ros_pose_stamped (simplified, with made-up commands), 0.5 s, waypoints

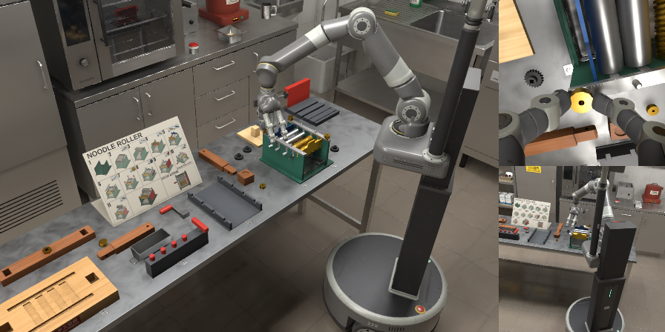R 630 115 1024, 0 0 -100, -76 65 0, 20, tips 0 -23 175, 30 113 166, 0 20 177, -30 113 166. Base. Camera 1 1775 2115, 32 -74 -59, -92 -40 1
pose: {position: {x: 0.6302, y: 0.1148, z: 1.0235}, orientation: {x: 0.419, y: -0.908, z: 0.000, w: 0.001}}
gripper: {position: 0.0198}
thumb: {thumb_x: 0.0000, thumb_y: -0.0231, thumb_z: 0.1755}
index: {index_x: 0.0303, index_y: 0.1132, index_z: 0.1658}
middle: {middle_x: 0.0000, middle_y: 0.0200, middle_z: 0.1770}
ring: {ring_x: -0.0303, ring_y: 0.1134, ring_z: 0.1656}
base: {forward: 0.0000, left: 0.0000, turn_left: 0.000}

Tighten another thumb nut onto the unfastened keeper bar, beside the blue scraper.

pose: {position: {x: 0.6295, y: 0.1148, z: 1.0236}, orientation: {x: -0.046, y: -0.999, z: -0.001, w: 0.001}}
gripper: {position: 0.0058}
thumb: {thumb_x: 0.0000, thumb_y: -0.0184, thumb_z: 0.1737}
index: {index_x: 0.0303, index_y: 0.0977, index_z: 0.1744}
middle: {middle_x: 0.0000, middle_y: 0.0143, middle_z: 0.1753}
ring: {ring_x: -0.0303, ring_y: 0.0979, ring_z: 0.1742}
base: {forward: -0.0001, left: 0.0000, turn_left: 0.000}
